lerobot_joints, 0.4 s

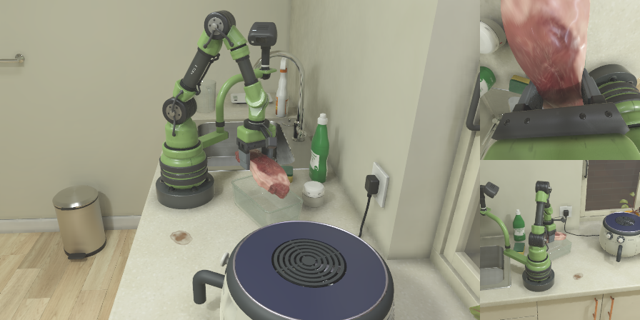R joints -24 24 134 -7 26 36, 204 90 146, -1 -1 -100, -30 -95 1, 60. Camera 832 -670 611, -61 67 -42, 74 67 0
{"j1.pos": -24.0, "j2.pos": 23.9, "j3.pos": 134.3, "j4.pos": -7.0, "j5.pos": 25.8, "j6.pos": 35.6, "grip.pos": 64}

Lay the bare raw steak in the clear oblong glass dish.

{"j1.pos": -23.3, "j2.pos": 35.5, "j3.pos": 133.6, "j4.pos": -3.6, "j5.pos": 12.9, "j6.pos": 38.2, "grip.pos": 60}
